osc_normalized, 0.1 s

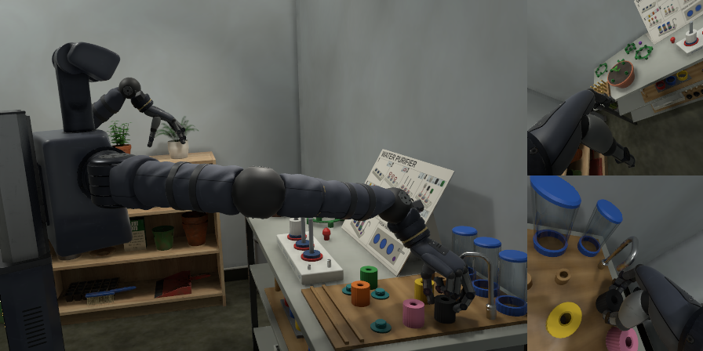R 596 -634 48, 0 0 -100, 39 -92 0, 35, tips 15 19 125, 24 69 126, 6 70 126, -10 40 66, -22 39 59. L 404 378 313, 0 0 -100, -98 18 0, 96, tips 15 12 123, 21 -106 124, 4 -106 125, -13 -107 122, -28 -104 102. Base. Camera -161 -1179 502, 51 83 -20, 84 -53 -5

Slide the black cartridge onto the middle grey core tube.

[0.001, 0.000, 0.012, 0.000, 0.000, 0.000, 0.60, 0.006, 0.035, -0.006, 0.000, -0.015, 0.000, 0.001, -0.014, -0.006, 0.000, 0.000, -0.017, 0.005, 0.000, -0.009, 0.000, 0.000, 0.000, 0.000, 0.000, 0.000, -1.00, 0.000, 0.000, 0.000, 0.000, 0.000, 0.000, 0.000, 0.000, 0.000, 0.000, 0.000, 0.000, 0.000, 0.000, 0.000, 0.000, 0.000, 0.000]
